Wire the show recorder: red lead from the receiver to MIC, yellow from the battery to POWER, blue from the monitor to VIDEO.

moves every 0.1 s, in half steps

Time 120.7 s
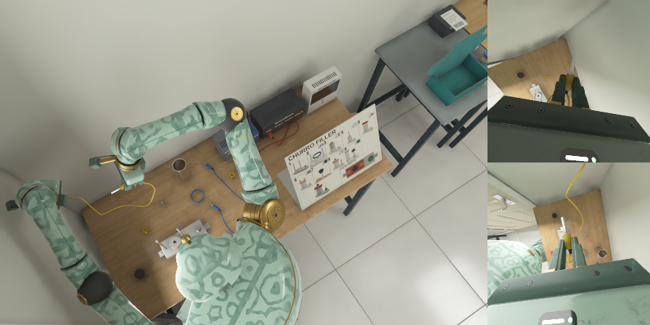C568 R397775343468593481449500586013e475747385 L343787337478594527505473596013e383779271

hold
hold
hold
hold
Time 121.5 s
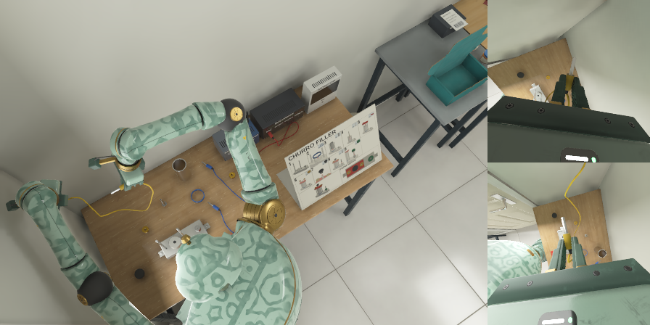C568 R397775343468593481449500586013e475747385 L343787337478594527505473596013e383779271

hold
L501498498
hold
hold
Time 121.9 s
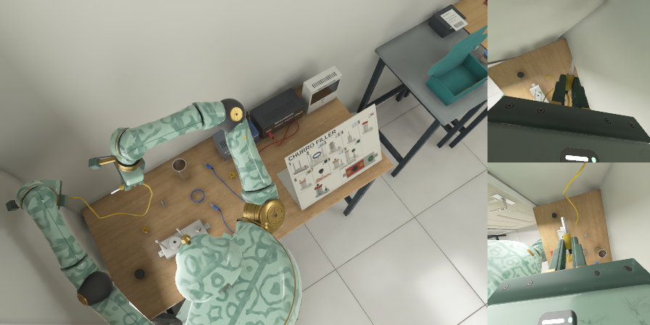C568 R397775343468593481449500586013e475747385 L343787337478594527505473596013e383779271

hold
hold
hold
hold
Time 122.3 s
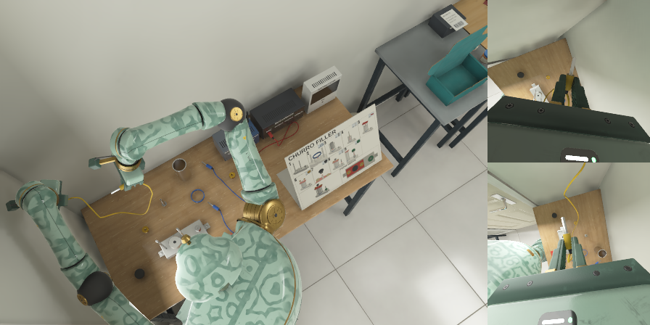C568 R397775343468593481449500586013e475747385 L343787337478594527505473596013e383779271

hold
hold
hold
hold
